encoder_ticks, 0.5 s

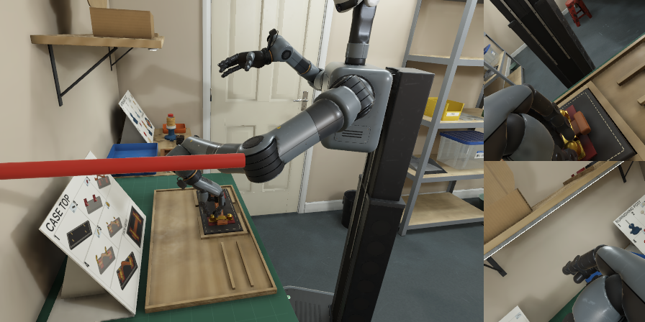R joints 9 81 21 136 -103 52 -75, 462 -119 1329, 35 85 -40, 91 -40 -5, 96, tips 17 -13 122, 29 106 123, 6 107 125, -18 107 121. L joints 47 50 -61 91 101 -92 -110, 458 186 878, -1 1 -100, 90 43 0, 9, tips 17 -35 123, 25 -61 125, 6 -60 125, -13 -41 62. Torso joints 753. Base. Camera 218 1036 1440, 15 -91 -38, -98 -19 5
2147,2965,2284,3601,872,2644,1197,96,17,-13,122,29,106,123,6,107,125,-18,107,121,2580,2616,1349,3078,3201,1000,793,9,17,-35,123,25,-61,125,6,-60,125,-13,-41,62,753,0,0,2048

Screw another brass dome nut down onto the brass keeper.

2146,2964,2285,3599,873,2645,1195,96,17,-13,122,29,106,124,6,107,125,-18,107,121,2403,2799,1443,3284,3161,1414,1338,13,17,-32,124,25,-62,125,6,-61,125,-13,-41,67,752,0,0,2048
